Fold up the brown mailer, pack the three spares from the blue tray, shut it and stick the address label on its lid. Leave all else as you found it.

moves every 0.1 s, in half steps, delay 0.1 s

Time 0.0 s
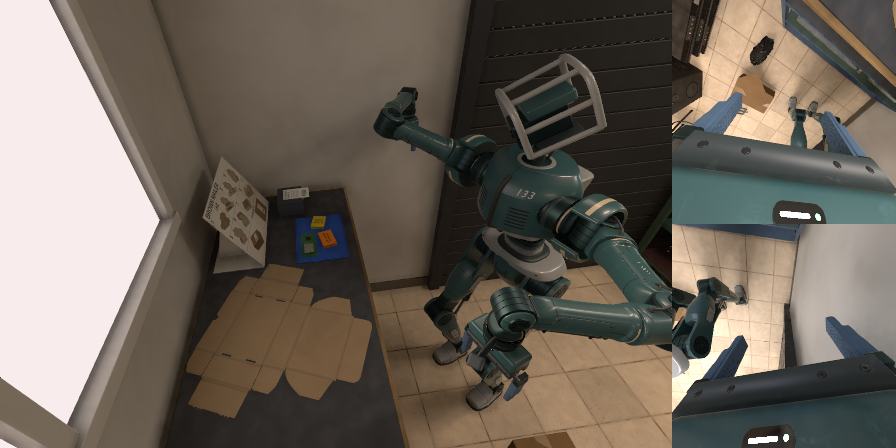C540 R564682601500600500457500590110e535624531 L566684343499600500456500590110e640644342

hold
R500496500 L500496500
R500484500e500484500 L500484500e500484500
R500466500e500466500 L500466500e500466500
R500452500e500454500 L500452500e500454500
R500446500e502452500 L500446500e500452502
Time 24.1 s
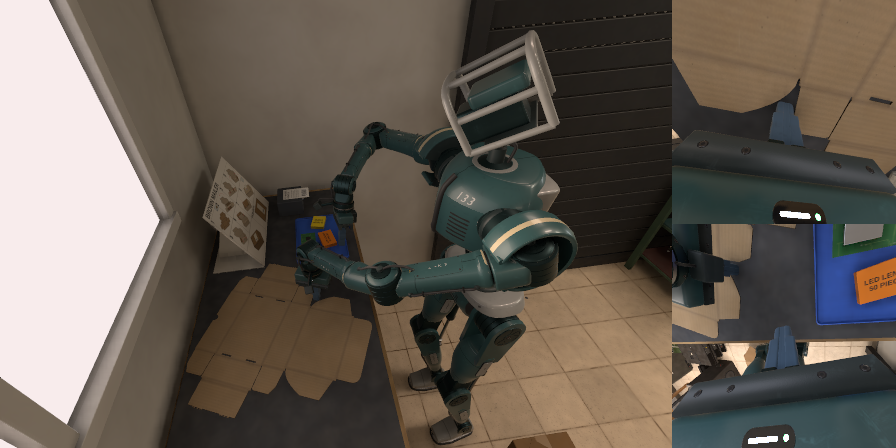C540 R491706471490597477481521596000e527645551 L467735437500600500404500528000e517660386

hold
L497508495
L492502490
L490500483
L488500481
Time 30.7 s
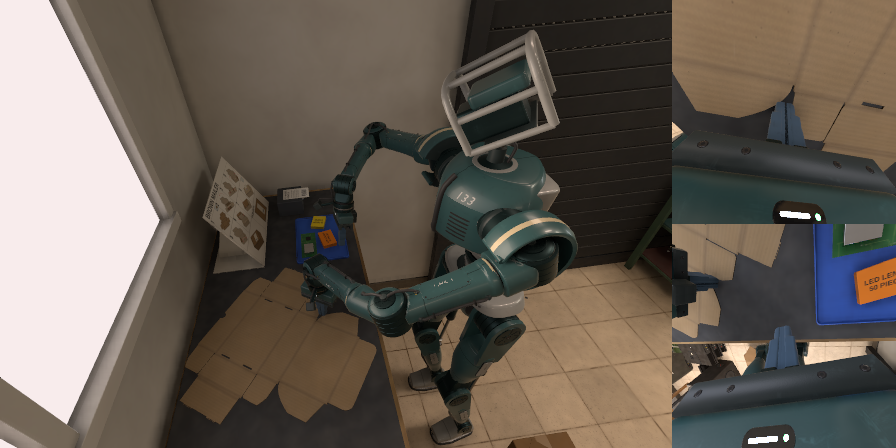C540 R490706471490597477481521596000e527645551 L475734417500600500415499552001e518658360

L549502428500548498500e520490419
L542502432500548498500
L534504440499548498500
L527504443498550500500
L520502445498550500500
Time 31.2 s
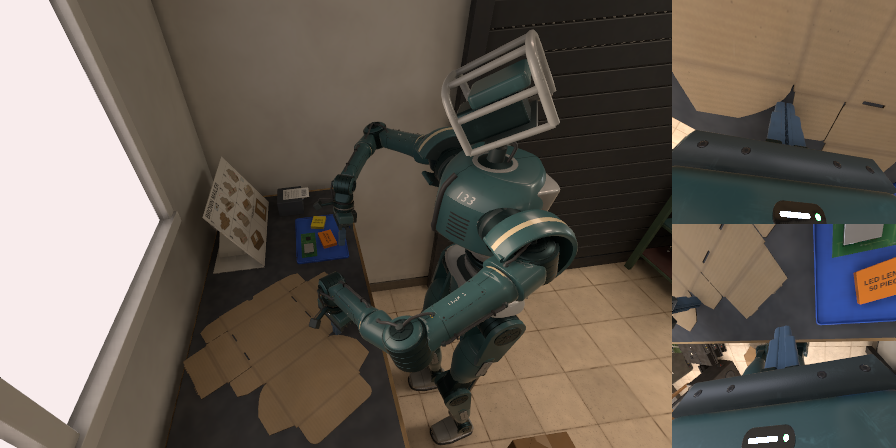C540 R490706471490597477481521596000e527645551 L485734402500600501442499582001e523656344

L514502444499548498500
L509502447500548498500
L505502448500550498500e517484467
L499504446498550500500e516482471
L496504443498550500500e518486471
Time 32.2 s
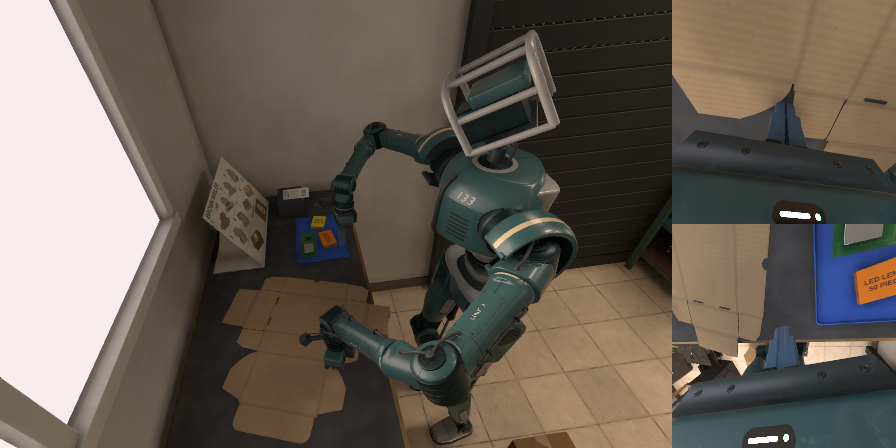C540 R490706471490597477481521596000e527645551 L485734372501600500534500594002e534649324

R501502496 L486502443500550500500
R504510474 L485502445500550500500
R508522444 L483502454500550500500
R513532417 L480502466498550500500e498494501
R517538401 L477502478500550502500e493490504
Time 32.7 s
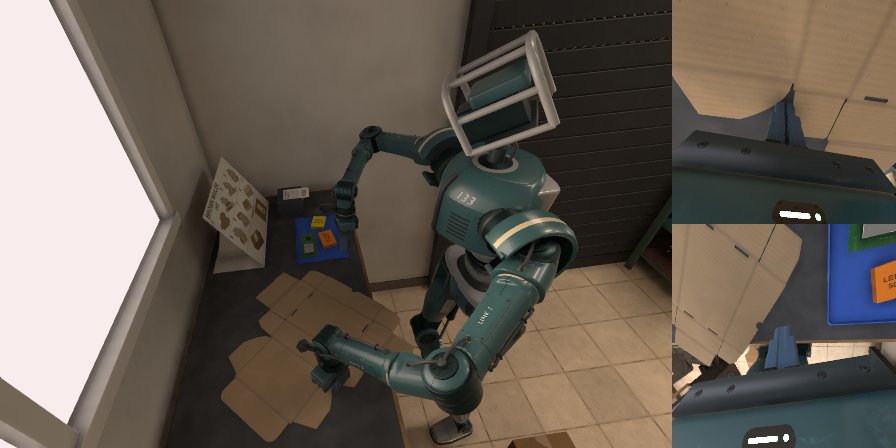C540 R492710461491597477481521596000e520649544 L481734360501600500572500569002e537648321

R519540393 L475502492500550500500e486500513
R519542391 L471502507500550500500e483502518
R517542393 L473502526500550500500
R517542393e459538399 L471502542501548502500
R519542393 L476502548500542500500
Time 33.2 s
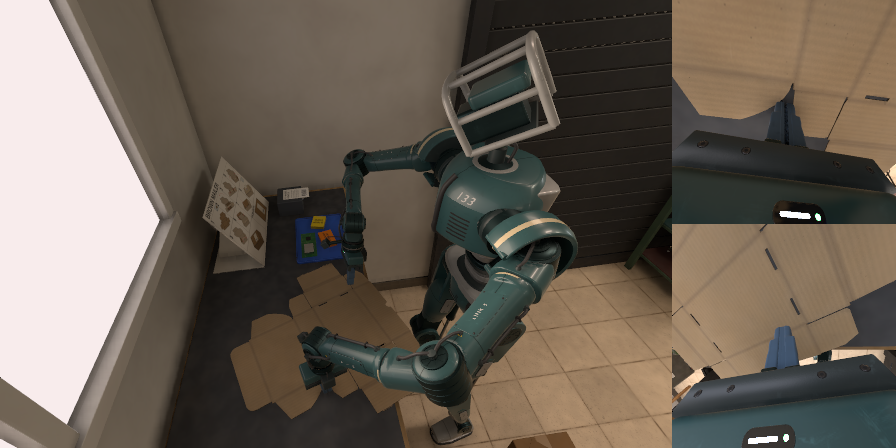C540 R497721432491597477481520596000e506660519 L475734362500600499595500531002e532648326

R517544401 L482502545500534500500
R513556433 L490502532502520500500
R504564466
R501554490
R500534498
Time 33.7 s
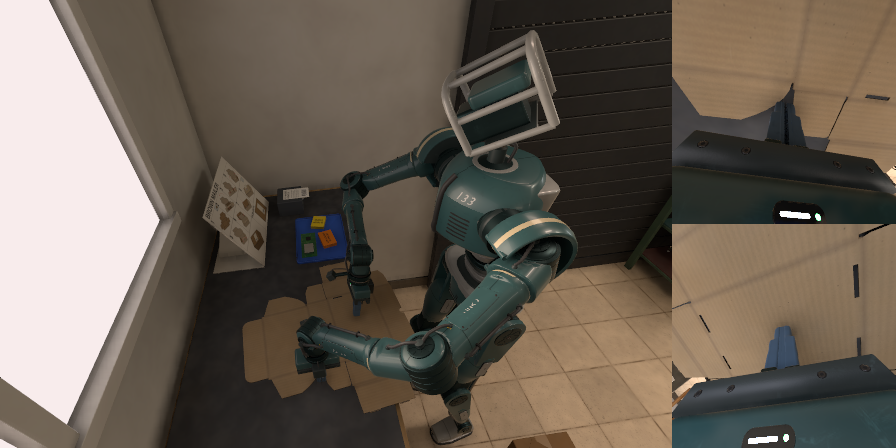C540 R499734417490597477481520596000e504668504 L472734367500600499599500516002e529649330

R500524500
hold
hold
R498524500 L499502506 B499500501
R496524499 L495502505 B498499501
R493524496 L491502504 B496497502
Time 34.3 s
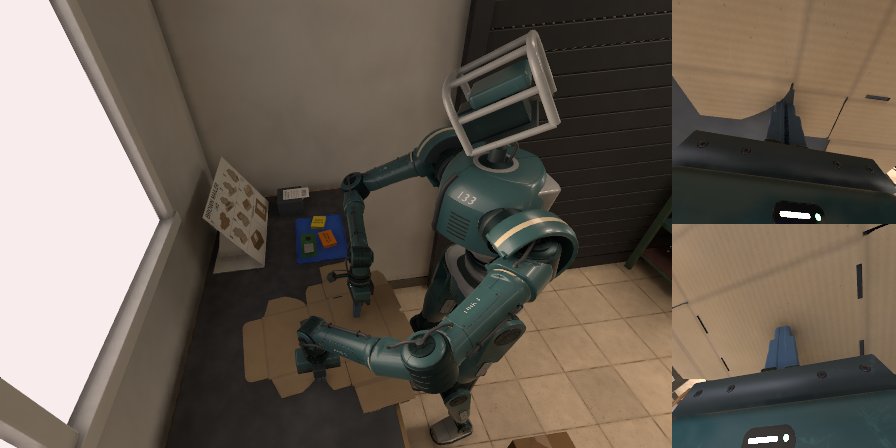C540 R499734417490597477480521596000e505669503 L473734367500600499599501516003e530649331

R487524495500502500500 L485502502500502498500 B494496503
R483524494 L481502501 B492495504
R479524493500502500500e499500489 L477502500502502500500 B490495505
R477524492500502500500 L473502499502502500500 B489494506
R473524491500504500500 L469502498 B488493506
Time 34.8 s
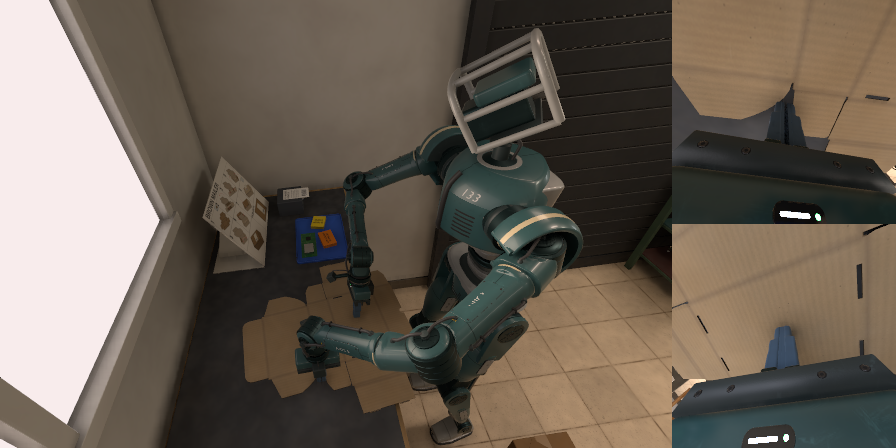C540 R499734417490597477480521596000e506668503 L473734367500600499599501516003e532650335

R474524489 L469502498502504499500 B487492506
R472524489 L468502498 B486492507
R471524491500504500500 L468502498502502500500 B486492507
R471524491 L468502498500502500500 B486492507
R473524491 L469502498500504498500 B487493506
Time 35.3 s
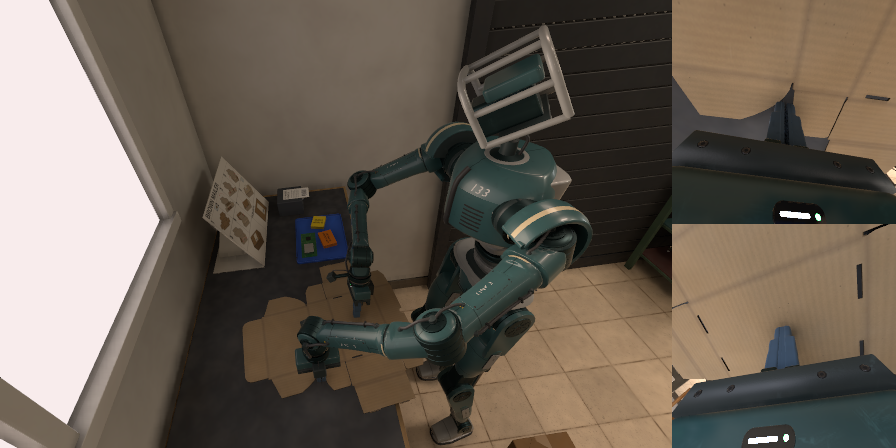C540 R499734417490597477481521596000e511668503 L473734367499600499599501516003e538652346

R475524492500502500500 L471502499 B488493506
R479524493 L475502500502502499500 B490494505
R481524493502502499500 L479502501502502500500 B491495505
R484524496502502499500 L483502502 B493496504
R488524497500502500500 L487502503 B495497503
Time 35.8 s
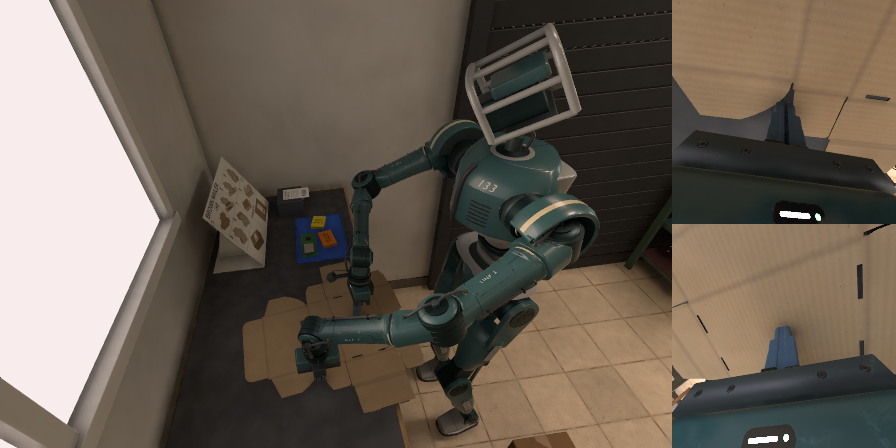C540 R499734417491597477480520596000e514667502 L473734367499600499599501516003e542654356

R492524498 L493502504502502499500 B497498502
R496524499
hold
hold
R500534500500494500500 L499496506500494508500
R500542498501488502500 L498488508499490520500
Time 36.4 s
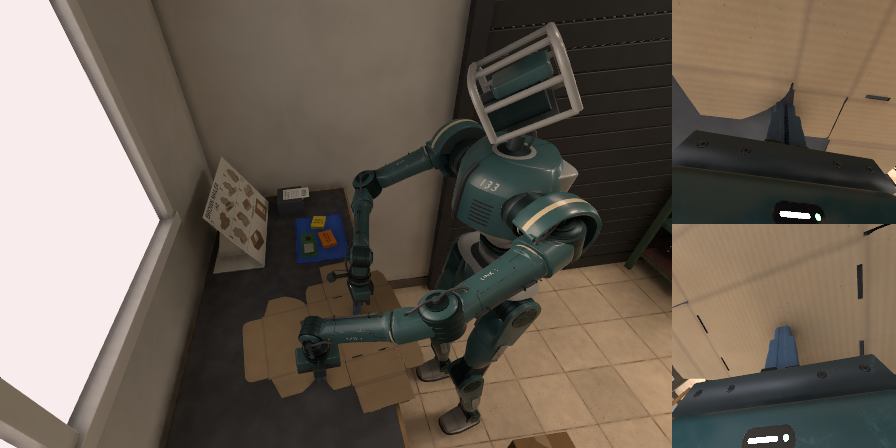C540 R499734417491597477480521596000e515667502 L473734367499600498599501516002e543654355

R500544498501490504500 L500480508498488534500
R500544500499494506500 L501474511496490542500
R500544500498498508500 L503470511493494546500
R500544500499500510500 L507468512493498546500
R500544500499500512500 L513470514495502546500
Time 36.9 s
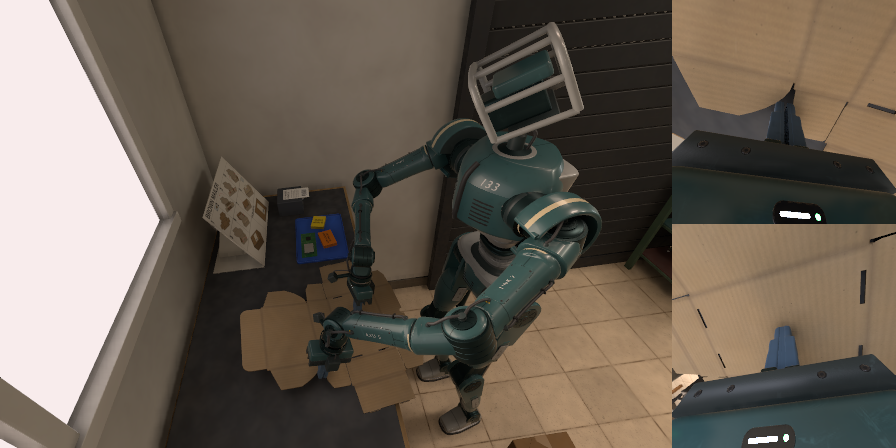C540 R499734417487596475473521594000e515667503 L473729367468594490592533522003e551648341

R500544500497500512500 L517472515495502546500
R500544500497500512500 L521476516495502544500
R500544500497500512500 L523478516495504544500
R500544500497500512500 L525482517495506544500
R500544500498500510500 L527484517495508544500e540532479
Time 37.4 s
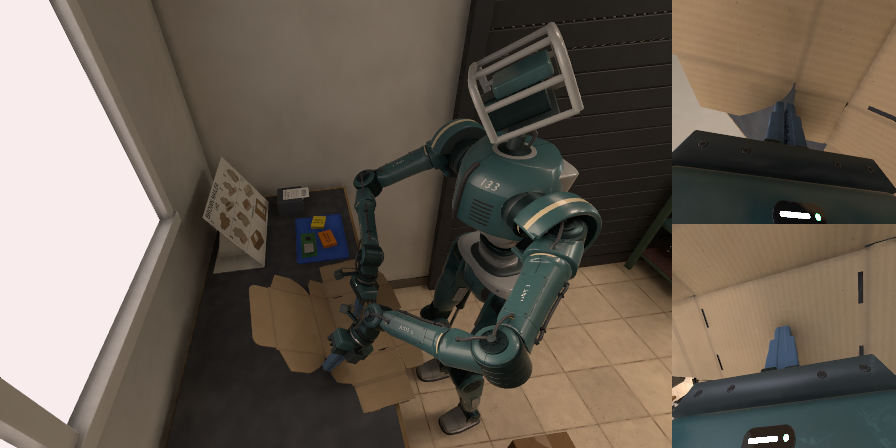C540 R500734417474593472470520593000e515669505 L478720369428567482565575516003e564652329

R500544500499500510500 L529488518497510545500
R500544500499500510500 L531492518497514545500
R500544500498500510500 L527492507497514545500
R500544500498500508500 L525492506495516544500
R500544500499500506500 L532496510496516542500e532530496
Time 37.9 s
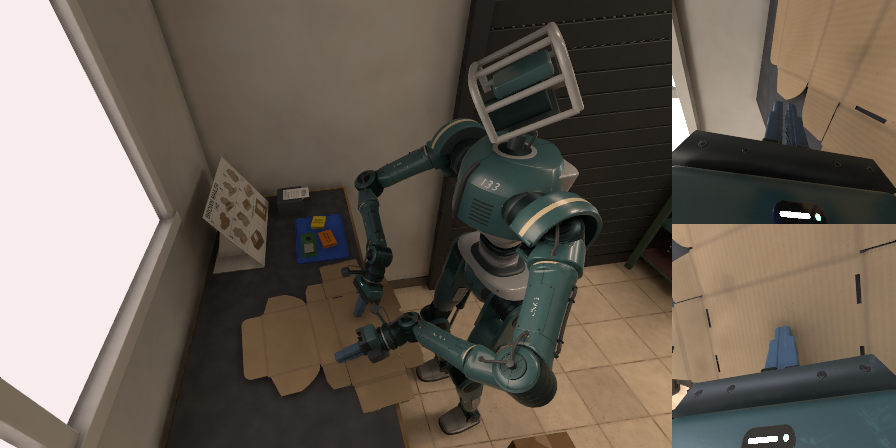C540 R500734417463588469468519593000e517671507 L486716372405530487529595507006e575663326

R500544500501500502500 L543500511495516538500e527526499
R500544500502500500500 L543502511498516526500e524516496
R500544500503500497500 L535508509499512510500
R500546500503500488500e502504492 L504504501502504490500
R500546500505500481500 L473500491504496474500
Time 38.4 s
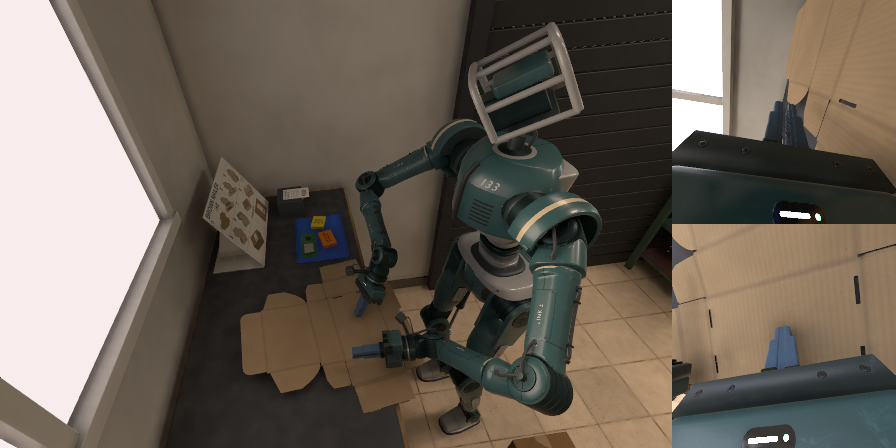C540 R500733417458585469467518593000e517671507 L496716375400508498507600502006e581665325

R500546500505500479500 L454500486509490457500
R500546500505500479500 L451508483512490443500
R500546500507500481500 L454510486513492439500e459436498
R500546500507500481500 L460514488511492441494
R500546500504500483500 L463518491510494443500
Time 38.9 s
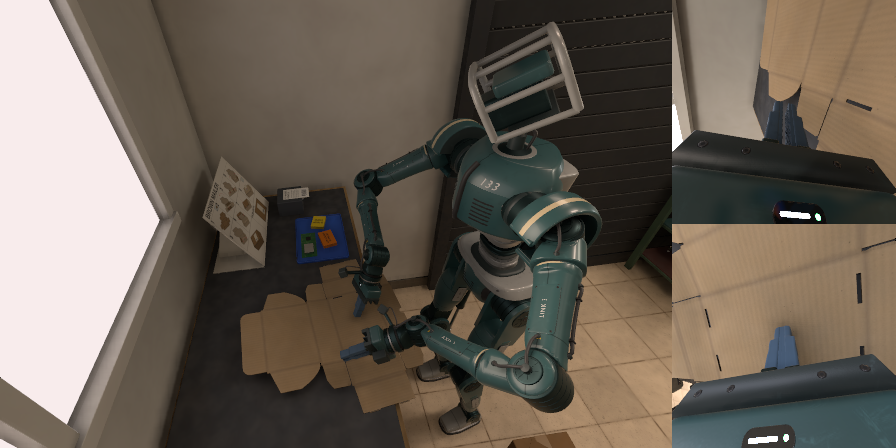C540 R500734417470591471470520593000e515668506 L487716372410544494543590510006e575655323

R500546500504500483500 L466522489510494443500
R500546500506500483500 L469522484511496447500
R500546500506500483500 L471520474514498452500
R500546500504502483500 L475518469515500458500e473468518
R500546500504502483500e506512485 L480514472512502468500e482490514
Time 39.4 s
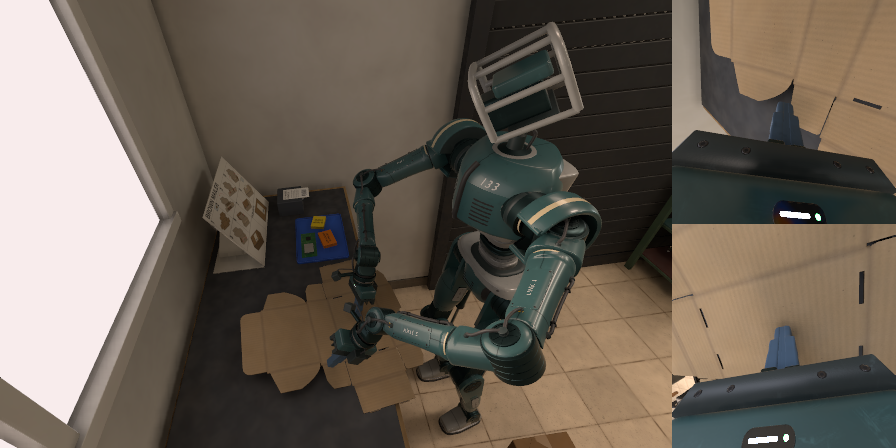C540 R500734417484595475472520594000e515667503 L478720368444583499581555520000e560638330

R500544500504500484500 L486512482510502478500
R500544500
hold
hold
L497506497
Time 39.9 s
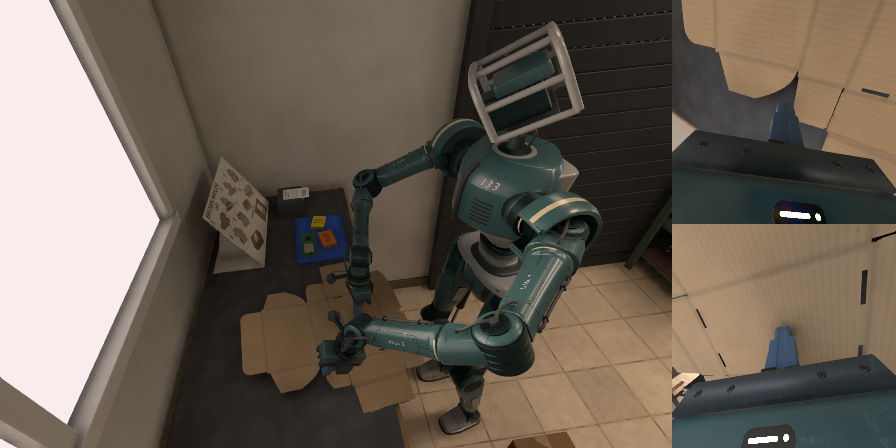C540 R499734417492597476474521594000e514666502 L476721365455589504587543521000e559638331

hold
hold
L495508497
L493510494
L493510496
hold
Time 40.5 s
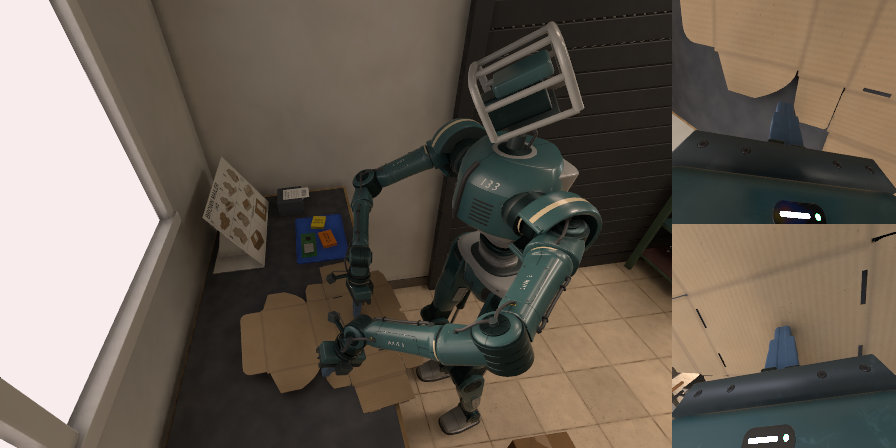C540 R499734417492597476474521594000e514666502 L476722365455589504587543521000e559639331

hold
hold
L488518499497498479500
L481532501491494461500
L477540509492494457500
L482542506494494466500
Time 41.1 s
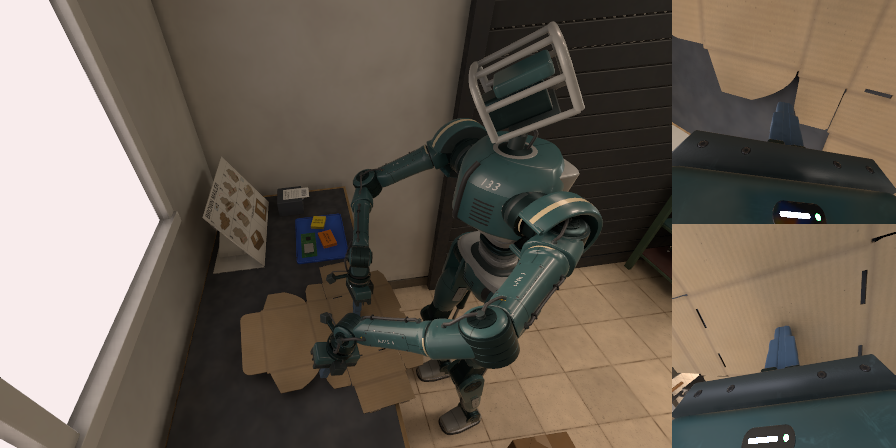C540 R499734417492597476474521594000e514666502 L474726365471596499593528522000e549642342

L487540501497496481500
L490536499
L493526504
L495512511
L496506516
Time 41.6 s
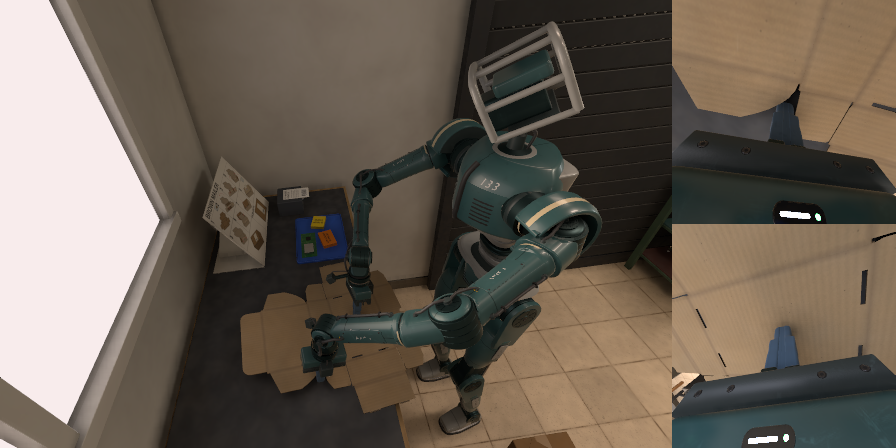C540 R499734417491597476474521594000e514666502 L472733366483599496595517524000e545647349

L495504519
L491504518
L492504516502502500510
L492502516504504501508
L490502514504504501500
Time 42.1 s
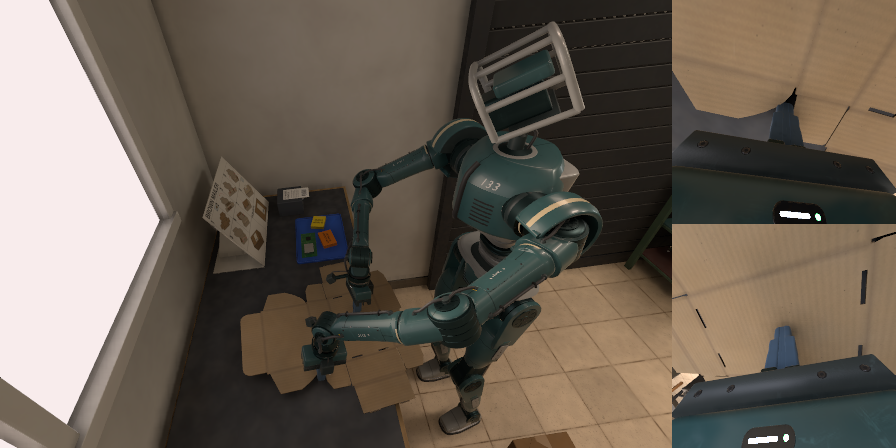C540 R499734417491597476474521594000e514666502 L472734368484599495595517525000e545647350

L490502514
L490502514504500501500
hold
hold
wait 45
L493496513501502513500
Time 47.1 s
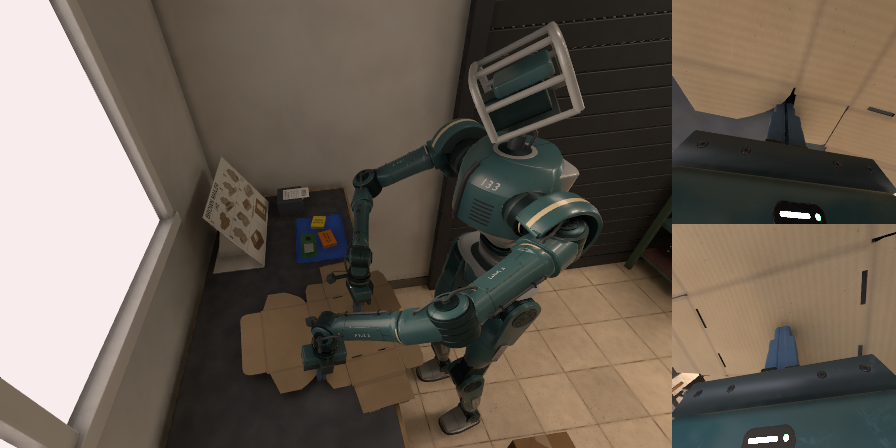C540 R499734417491597476474521594000e514666502 L472733368484599495596517524002e544647350

L496488509498502526500e515466467
R500544500501502502500 L498478508495502538500e521456458
R500542500500502506500 L502474507491502543500e527458457
R500544502498500510500 L508474508492502548500e532478456
R500544502497500514500 L512476509492502548500
